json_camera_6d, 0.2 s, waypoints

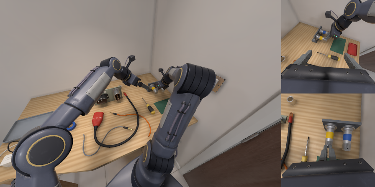R 142 -37 778, -27 40 87, 82 -38 43, 5. L -4 -66 578, 55 21 81, 64 51 -57, 110. Camera 594, 0 -74 -67
{"right": {"position": [0.142, -0.037, 0.778], "rotation": [-0.503, -0.834, 0.228, 0.820, -0.378, 0.429], "gripper": 0.005}, "left": {"position": [-0.004, -0.066, 0.578], "rotation": [0.534, -0.833, -0.144, 0.641, 0.510, -0.573], "gripper": 0.110}}

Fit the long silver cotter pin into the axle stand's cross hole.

{"right": {"position": [0.142, -0.032, 0.783], "rotation": [-0.507, -0.828, 0.239, 0.820, -0.379, 0.428], "gripper": 0.006}, "left": {"position": [-0.004, -0.066, 0.578], "rotation": [0.534, -0.833, -0.143, 0.641, 0.510, -0.573], "gripper": 0.110}}
